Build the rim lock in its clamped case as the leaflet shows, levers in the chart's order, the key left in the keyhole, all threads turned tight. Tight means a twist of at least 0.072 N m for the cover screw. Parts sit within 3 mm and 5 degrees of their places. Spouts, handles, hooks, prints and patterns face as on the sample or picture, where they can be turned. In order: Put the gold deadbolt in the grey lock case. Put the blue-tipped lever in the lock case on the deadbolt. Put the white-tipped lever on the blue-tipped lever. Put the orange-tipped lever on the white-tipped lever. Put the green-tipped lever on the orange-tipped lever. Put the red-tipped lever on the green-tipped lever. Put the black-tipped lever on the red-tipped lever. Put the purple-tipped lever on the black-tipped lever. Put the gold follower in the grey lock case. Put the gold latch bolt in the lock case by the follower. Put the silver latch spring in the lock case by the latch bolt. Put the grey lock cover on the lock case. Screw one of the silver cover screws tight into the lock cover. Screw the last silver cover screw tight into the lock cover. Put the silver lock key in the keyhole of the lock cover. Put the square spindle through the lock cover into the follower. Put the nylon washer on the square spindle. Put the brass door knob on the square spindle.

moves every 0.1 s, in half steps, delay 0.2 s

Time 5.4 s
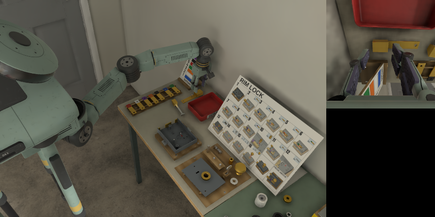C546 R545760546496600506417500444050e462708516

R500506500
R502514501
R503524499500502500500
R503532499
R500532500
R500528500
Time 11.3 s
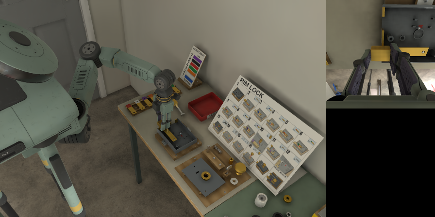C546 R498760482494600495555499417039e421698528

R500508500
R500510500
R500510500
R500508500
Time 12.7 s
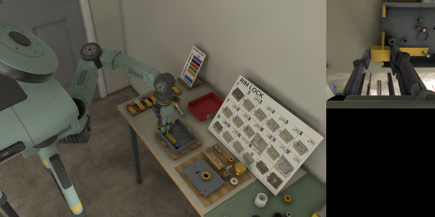C546 R498764482494600495555499417039e422699528

R498500499501500498507
hold
R500500500500500500500
R500498500
R500488500
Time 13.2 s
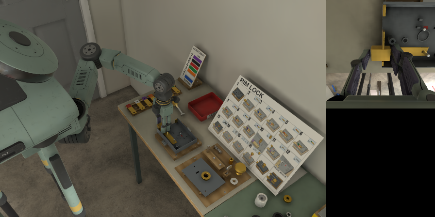C546 R498764482495600496555499417046e421699528

R500474500
R501456503500502500500
R502450516500510500484
R505460539497526497500
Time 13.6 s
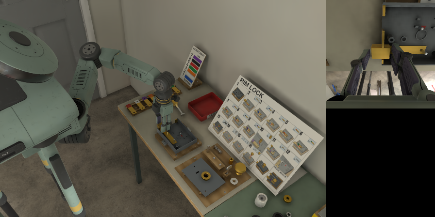C546 R498760482495600495555499416046e421697527

R508478562496542494500
R509496582496556494500
R512506594497566492500
R514510606496572490500
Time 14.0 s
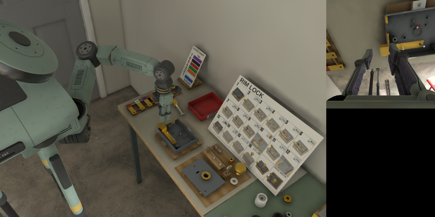C546 R499753493497600494533496406030e416700529

R515512615498578488500
R516512617499580487500
R516512617501580487500
R515510608501574487500
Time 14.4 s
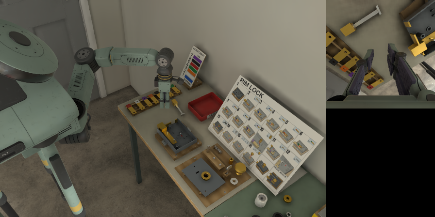C546 R502755516500600492477492403030e413710531

R513512599503568488500
R510512585503558488500
R510518569504548491500
R508528542502530494500
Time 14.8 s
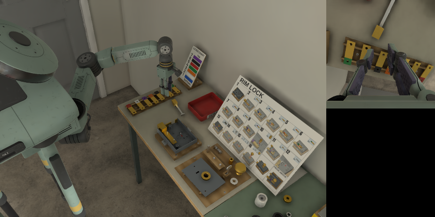C546 R505757539504599490431496428030e415715531

R507532520503516497500
R503526508
R501516503
hold
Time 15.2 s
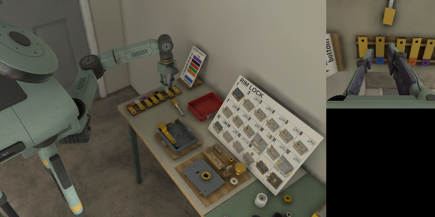C546 R506763547505599490417499444030e417719531

hold
hold
R498506499
R497512501
R497516501501500498500
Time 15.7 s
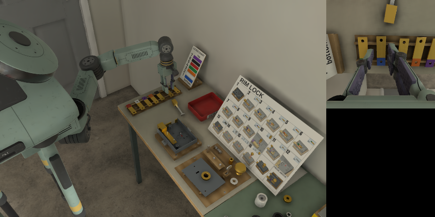C546 R506764548506599491417499444030e416719531

R497518501
R497516501
R500512500
hold
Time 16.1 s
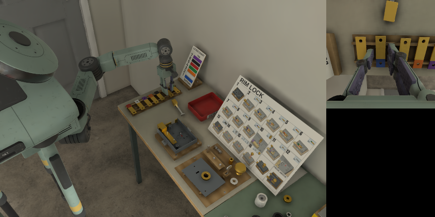C546 R505768548506599491417500444030e415721531

R500502500500498500500
R500502500500498500482
hold
hold
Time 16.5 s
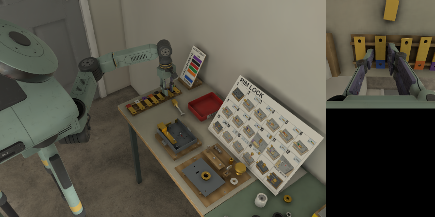C546 R505769548507599491418500443030e415721531

hold
hold
hold
hold
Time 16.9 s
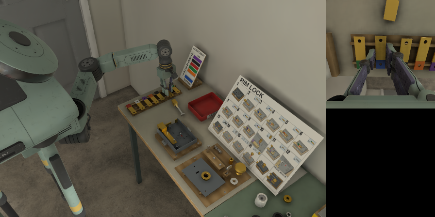C546 R505769548507599491418500443022e415721531

hold
hold
hold
R502492501
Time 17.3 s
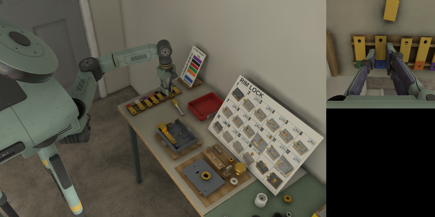C546 R505769548507599491418500443021e415721531

R501478498
R499456487
R499444471
R502456444497502501500
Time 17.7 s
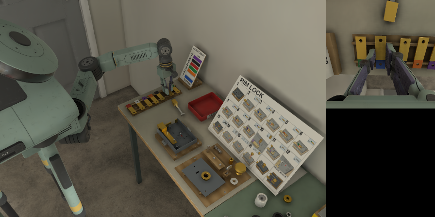C546 R506764547507599491418500443021e415719531

R503472416
R503482395
R502486382498500504500
R502488373e520500500
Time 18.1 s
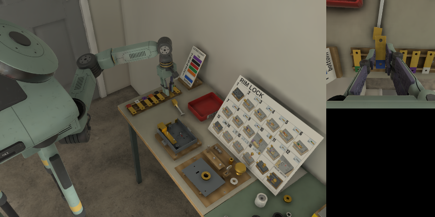C546 R506757530506599491417500444021e414715531

R502488371497502503500e524500499
R503488369e534490497
R503488375497502503500
R504488378
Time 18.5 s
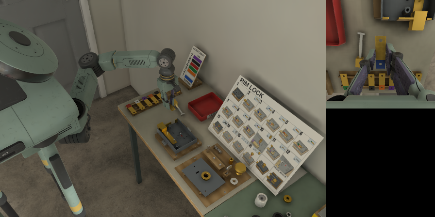C546 R506754502504599490417498444021e419714531

R503488384497500503500
R503494395
R503502415497502501500
R502518440
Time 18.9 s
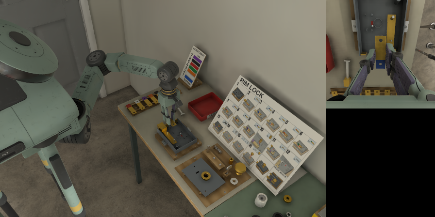C546 R507752477503599489417496444021e429709529

R501532466
R501532483
R502520496
R500510500
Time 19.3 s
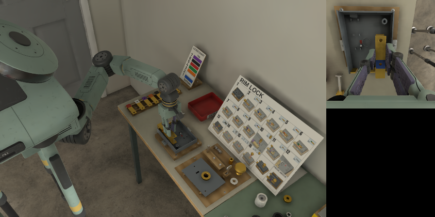C546 R507757468502599488416495445021e434711528

hold
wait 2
R500502500
R500506500
R500508500497500501500
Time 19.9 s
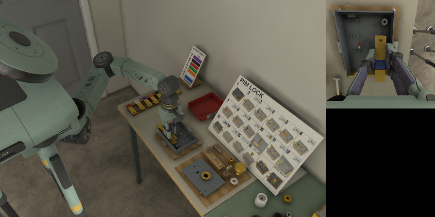C546 R507759468502599488416495445021e434712528

R500510500
R499510502500498500500
R499510502
R500510500
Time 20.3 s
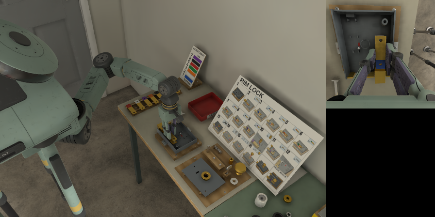C546 R507761468502599487417494445021e434713528

R500510500
R500510500
R500508500
R500508500
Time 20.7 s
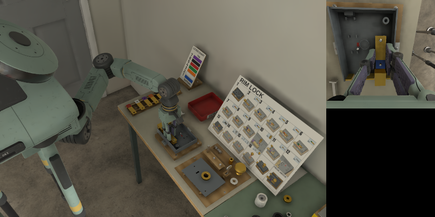C546 R507763468502599487417495445021e433714529

R500508500
R500508500500500500510
R500504500500500500504
hold
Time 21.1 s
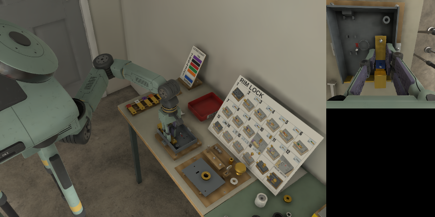C546 R507765468502599487417495445021e433715529

R500500500
hold
hold
hold
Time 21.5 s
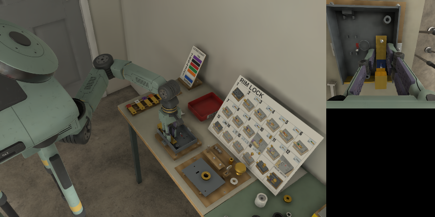C546 R507765468502599487417495445025e433715529

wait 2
R498490499
R498478499
R499460502
R496448509500500500505
R482454527
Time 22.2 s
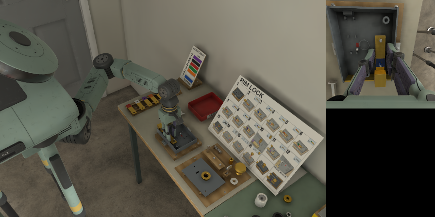C546 R507761468502599487417495445025e433712528

R466472549501500498500
R454490567
R446502581501500498500
R440508592503500499500
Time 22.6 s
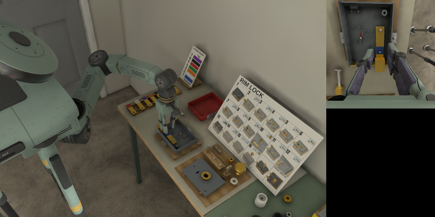C546 R502753476503599488417496445030e422711530

R435510596503500499500
R434510600503500499500e397516491
R435508596503500499500e399494483
R437508593503500499500e409492479
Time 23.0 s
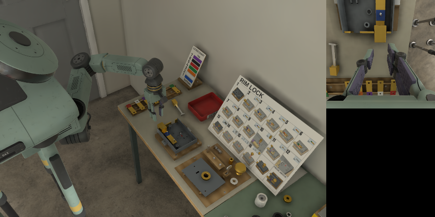C546 R488755496505599489417498445030e399716530

R440508590e420506479
R450510577503500499500
R458514563
R471526542
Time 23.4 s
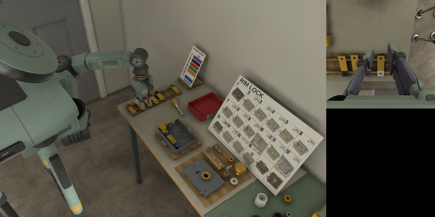C546 R475757516506599490417499445030e382717525

R484534523
R495528511
R499518502
R500510500
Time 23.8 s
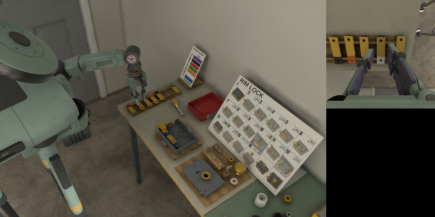C546 R469762524506599490417500445030e377721524

hold
hold
R501504498
R501510498
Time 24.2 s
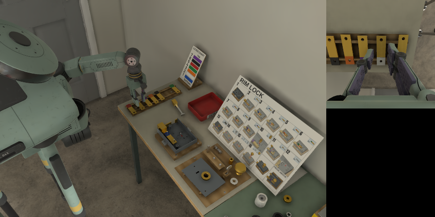C546 R469764524506599491417500445030e377721524

R501516498
R499520497
R498518499
R500510500
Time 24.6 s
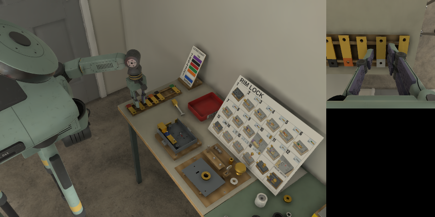C546 R469767524506599491417500445030e377723524

hold
hold
R500500500500502500482
hold
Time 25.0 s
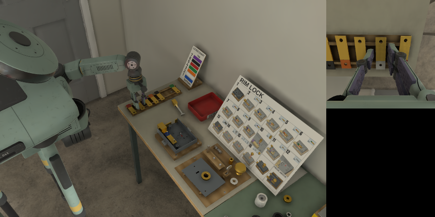C546 R469769524506599491417500445030e377723524

hold
hold
hold
hold
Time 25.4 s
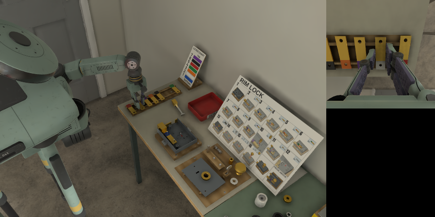C546 R469769524506599490416500445022e377724524

hold
hold
hold
hold
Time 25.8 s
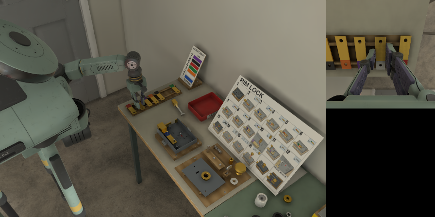C546 R469769524506599490416500445021e377724524

R500492500
R501480498
R506464492
R511452483
R524460464
